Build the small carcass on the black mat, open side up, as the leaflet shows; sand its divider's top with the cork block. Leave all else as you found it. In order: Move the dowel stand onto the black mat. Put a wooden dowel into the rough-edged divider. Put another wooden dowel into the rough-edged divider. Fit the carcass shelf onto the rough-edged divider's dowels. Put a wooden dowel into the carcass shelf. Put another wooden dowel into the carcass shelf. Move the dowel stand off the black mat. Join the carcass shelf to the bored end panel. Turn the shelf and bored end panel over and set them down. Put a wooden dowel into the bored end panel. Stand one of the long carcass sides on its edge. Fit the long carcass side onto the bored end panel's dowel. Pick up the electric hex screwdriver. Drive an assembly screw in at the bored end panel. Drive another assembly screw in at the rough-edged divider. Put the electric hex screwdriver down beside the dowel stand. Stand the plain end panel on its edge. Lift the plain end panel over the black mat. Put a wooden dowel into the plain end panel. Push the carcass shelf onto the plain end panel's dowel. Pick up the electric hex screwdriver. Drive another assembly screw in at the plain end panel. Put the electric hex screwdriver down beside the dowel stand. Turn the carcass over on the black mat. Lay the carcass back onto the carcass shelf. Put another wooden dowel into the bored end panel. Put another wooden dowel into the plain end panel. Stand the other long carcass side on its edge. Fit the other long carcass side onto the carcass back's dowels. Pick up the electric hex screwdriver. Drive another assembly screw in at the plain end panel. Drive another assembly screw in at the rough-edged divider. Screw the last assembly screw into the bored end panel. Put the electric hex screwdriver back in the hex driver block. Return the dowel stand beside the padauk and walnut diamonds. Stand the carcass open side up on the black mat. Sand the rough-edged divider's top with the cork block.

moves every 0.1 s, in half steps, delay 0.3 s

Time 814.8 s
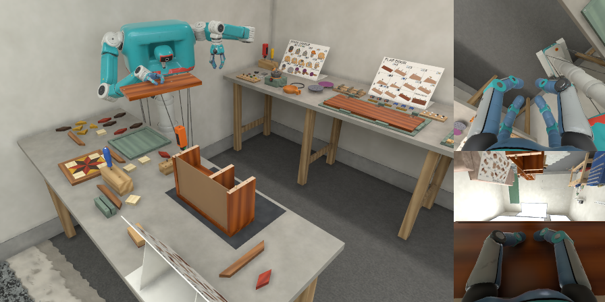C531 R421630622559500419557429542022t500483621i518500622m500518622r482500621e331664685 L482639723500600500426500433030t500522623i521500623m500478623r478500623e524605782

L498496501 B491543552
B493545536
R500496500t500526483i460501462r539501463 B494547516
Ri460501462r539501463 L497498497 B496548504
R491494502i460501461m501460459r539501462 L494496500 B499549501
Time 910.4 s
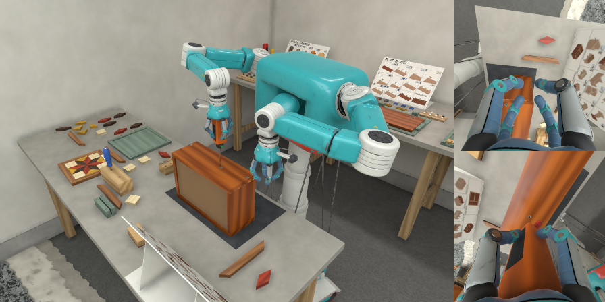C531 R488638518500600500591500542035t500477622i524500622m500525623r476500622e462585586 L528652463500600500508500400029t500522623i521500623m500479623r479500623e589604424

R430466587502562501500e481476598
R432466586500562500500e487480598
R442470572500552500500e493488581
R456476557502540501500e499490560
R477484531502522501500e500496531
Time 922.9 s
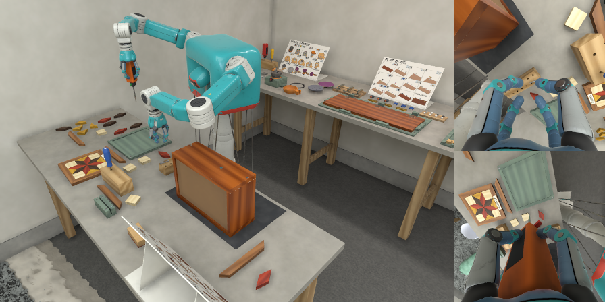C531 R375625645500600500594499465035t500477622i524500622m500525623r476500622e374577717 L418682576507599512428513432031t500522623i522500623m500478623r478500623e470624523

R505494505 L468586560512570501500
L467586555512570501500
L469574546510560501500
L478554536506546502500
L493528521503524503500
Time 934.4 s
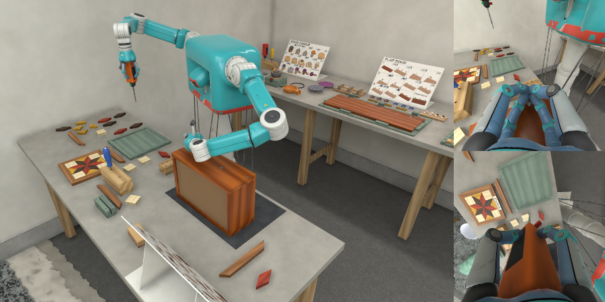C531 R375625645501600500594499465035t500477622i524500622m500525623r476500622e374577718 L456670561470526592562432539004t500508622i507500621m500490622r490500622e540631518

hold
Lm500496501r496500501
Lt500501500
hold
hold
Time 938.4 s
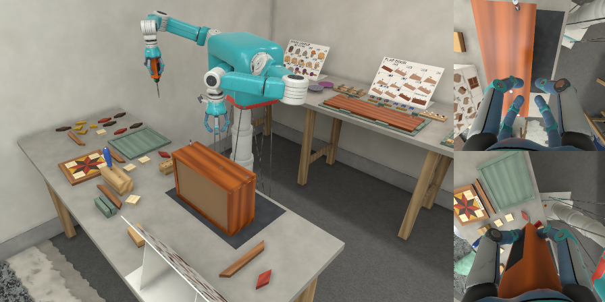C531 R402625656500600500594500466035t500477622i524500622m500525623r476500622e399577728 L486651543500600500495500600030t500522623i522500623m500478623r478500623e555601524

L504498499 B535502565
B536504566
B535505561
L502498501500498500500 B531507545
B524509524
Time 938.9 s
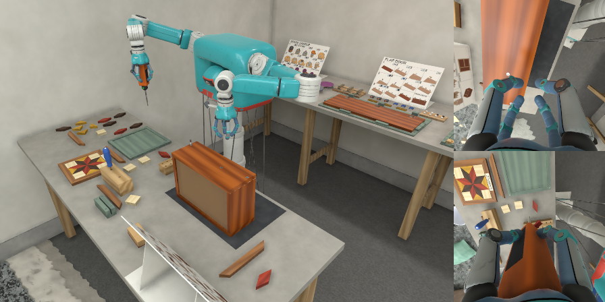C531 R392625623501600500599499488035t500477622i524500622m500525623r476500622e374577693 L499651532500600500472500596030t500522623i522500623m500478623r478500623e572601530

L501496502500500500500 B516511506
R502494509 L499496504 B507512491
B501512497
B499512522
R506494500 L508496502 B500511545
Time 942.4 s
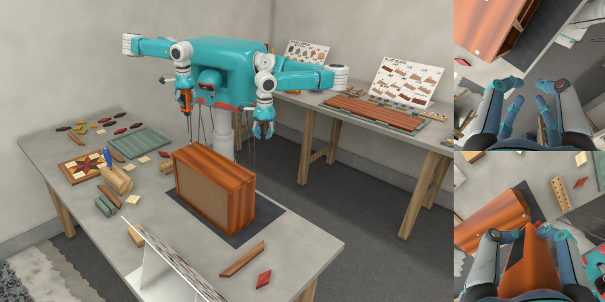C531 R454630566500600500553500585035t500477622i524500622m500525623r476500622e396581610 L531651534500600500441500581030t500522623i522500623m500478623r478500623e600601556

hold
R501496504
R503498497
R509504482
R510508476
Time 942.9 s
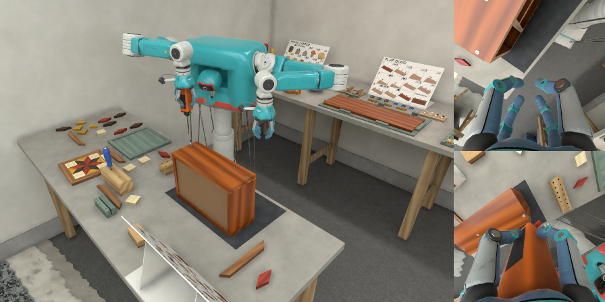C531 R453630566500600500553500585035t500477622i524500622m500525623r476500622e396581610 L531651534500600500441500581030t500522623i522500623m500478623r478500623e600601556

R508512484
R503508495498500499500
hold
hold
hold
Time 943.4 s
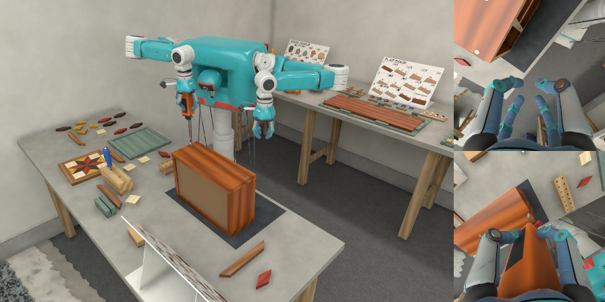C531 R455633562500600500553500585035t500477622i524500622m500525623r476500622e399583608 L531651534500600500441500581030t500522623i522500623m500478623r478500623e600601556

hold
R502498501
R502500501
R502500501
R502502501
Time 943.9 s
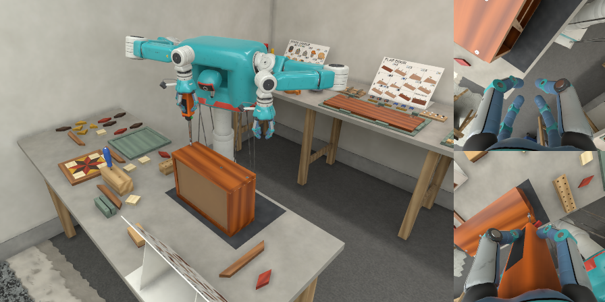C531 R455633562500600500553500585035t500477622i524500622m500525623r476500622e399583608 L531651534500600500441500581030t500522623i522500623m500478623r478500623e600601556

R501504502
R499504502
R499502502
hold
hold
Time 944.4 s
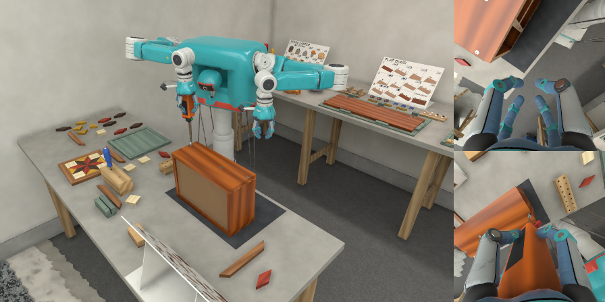C531 R455635562500600500553500585035t500477622i524500622m500525623r476500622e399584608 L531651534500600500441500581030t500522623i522500623m500478623r478500623e600601556

hold
hold
R501502502
R501508502
R501512502
R499514502502500501500
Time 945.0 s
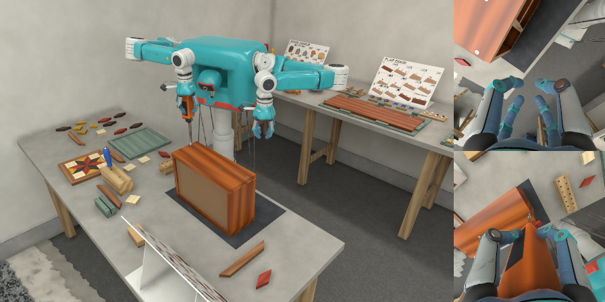C531 R455635561500600500553500585035t500477622i524500622m500525623r476500622e399584608 L531651534500600500441500581030t500522623i522500623m500478623r478500623e600601556

R499516502
R500518500
hold
hold
R499518502
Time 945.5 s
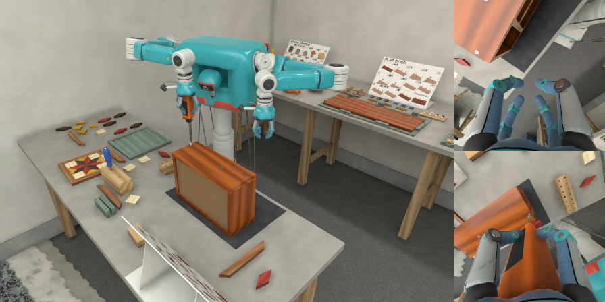C531 R455636562500600499553500585035t500477622i524500622m500525623r476500622e399585608 L531651534500600500441500581030t500522623i522500623m500478623r478500623e600601556

hold
hold
R498516501
R499516502
R499516502
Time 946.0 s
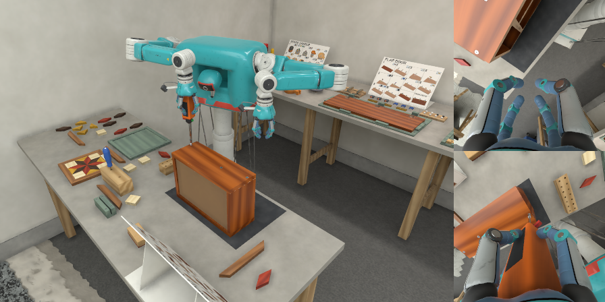C531 R456636562500600499552500585035t500477622i524500622m500525623r476500622e399585608 L531651534500600500441500581030t500522623i522500623m500478623r478500623e600601556

R499516502
R499516502
R499516502
R499516502
R499516502
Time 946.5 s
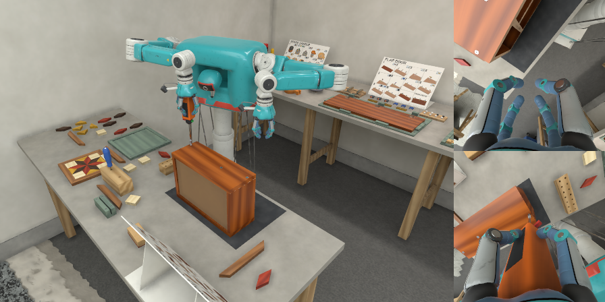C531 R455637562500600499552500585035t500477622i524500622m500525623r476500622e399586608 L531651534500600500441500581030t500522623i522500623m500478623r478500623e600601556

R499516502
R499516502
R499516502
R499516502
R499516502
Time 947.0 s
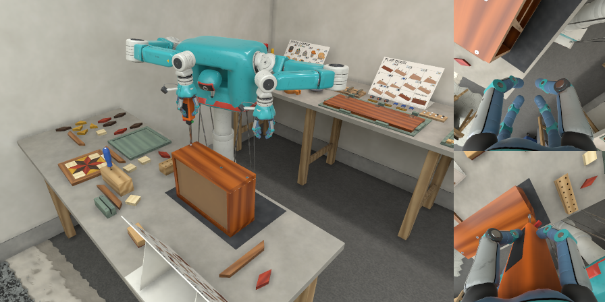C531 R456638562500600499552500586035t500477622i524500622m500525623r476500622e399586607 L531651534500600500441500581030t500522623i522500623m500478623r478500623e600601556

R498516501
R498516501
R499516502
R499516502
R499518502
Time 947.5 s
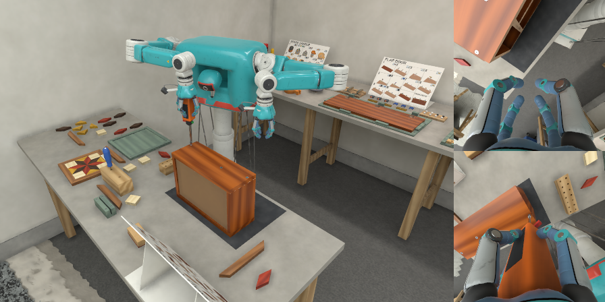C531 R455639562500600499551500586035t500477622i524500622m500525623r476500622e399587607 L531651534500600500441500581030t500522623i522500623m500478623r478500623e600601556

hold
hold
R498516501
R499518502
hold
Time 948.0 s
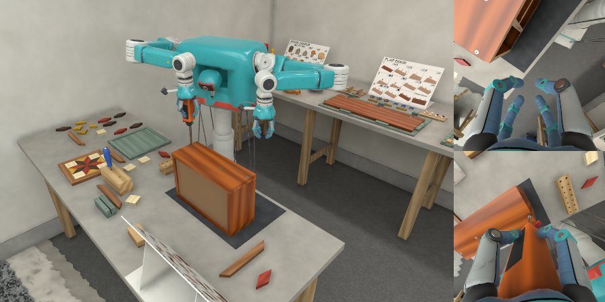C531 R456640562500600499551501586035t500477622i524500622m500525623r476500622e399587607 L531651534500600500441500581030t500522623i522500623m500478623r478500623e600601556

hold
hold
hold
hold
hold
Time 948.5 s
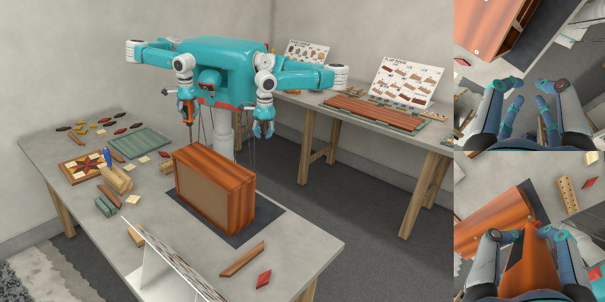C531 R456640562500600499551501586035t500477622i524500622m500525623r476500622e399587607 L531651534500600500441500581030t500522623i522500623m500478623r478500623e600601556

hold
hold
R499512502
R499514502
R499516502
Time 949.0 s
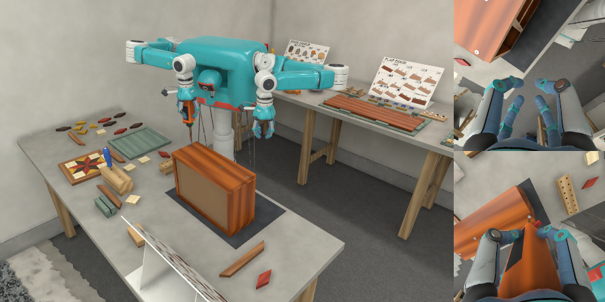C531 R456641562500600500551500586035t500477622i524500622m500525623r476500622e399588607 L531651534500600500441500581030t500522623i522500623m500478623r478500623e600601556

R499516502
R498516501
R498518501
hold
hold
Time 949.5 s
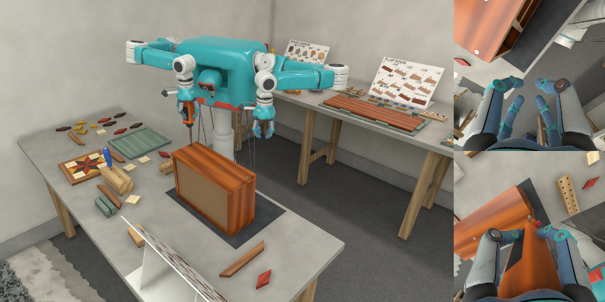C531 R456641562500600499550501586035t500477622i524500622m500525623r476500622e399588607 L531651534500600500441500581030t500522623i522500623m500478623r478500623e600601556

R499516502
R499518502
hold
hold
R499516502502508501500
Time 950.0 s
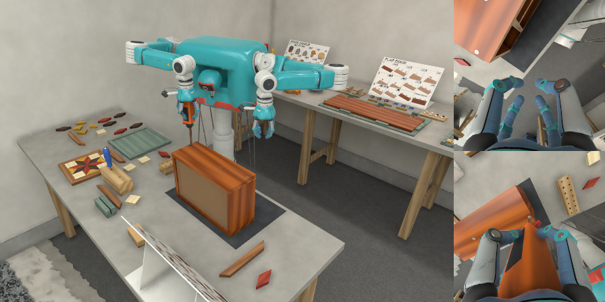C531 R455642562500600499550501587035t500477622i524500622m500525623r476500622e399588607 L531651534500600500441500581030t500522623i522500623m500478623r478500623e600601556

R499518502
hold
hold
R498516499
R498518501
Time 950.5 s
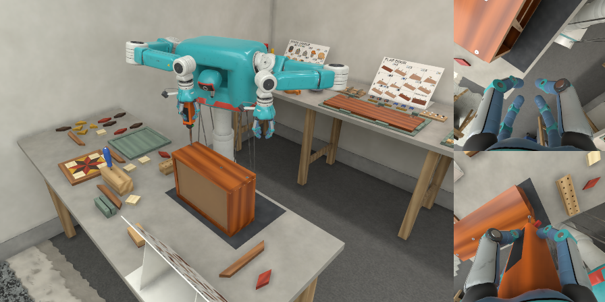C531 R456643562500600499550501587035t500477622i524500622m500525623r476500622e399589607 L531651534500600500441500581030t500522623i522500623m500478623r478500623e600601556

hold
hold
R498518499
hold
hold
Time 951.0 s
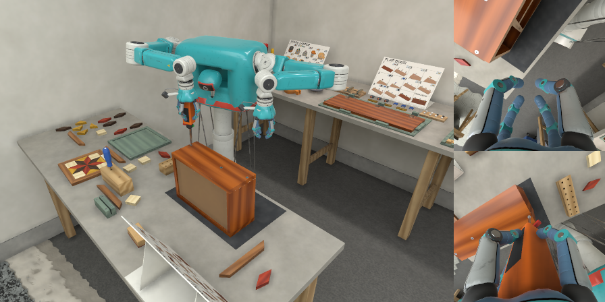C531 R456643562500600499548501588035t500477622i524500622m500525623r476500622e399589607 L531651534500600500441500581030t500522623i522500623m500478623r478500623e600601556

hold
hold
hold
R498520501
hold
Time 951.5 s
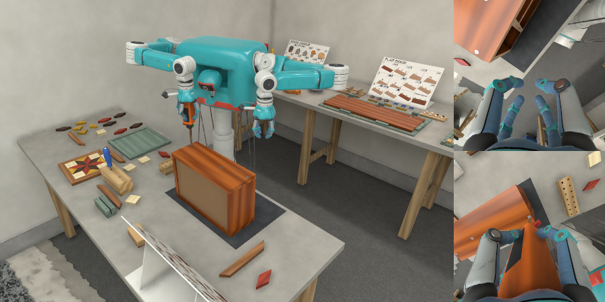C531 R456643562500600499548501588035t500477622i524500622m500525623r476500622e399589607 L531651534500600500441500581030t500522623i522500623m500478623r478500623e600601556

hold
R498518499
hold
hold
hold
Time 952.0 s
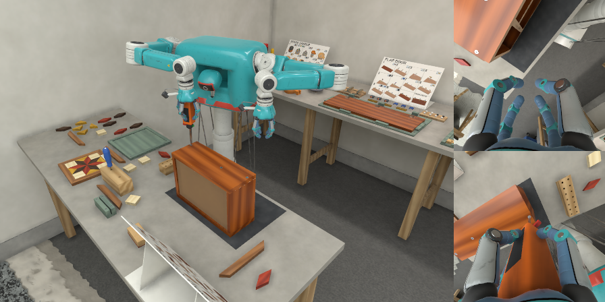C531 R456643562500600499548501588035t500477622i524500622m500525623r476500622e399589607 L531651534500600500441500581030t500522623i522500623m500478623r478500623e600601556

R498512501502500501500
R498508501502490501500
R499504502502494501500
R499500502
hold
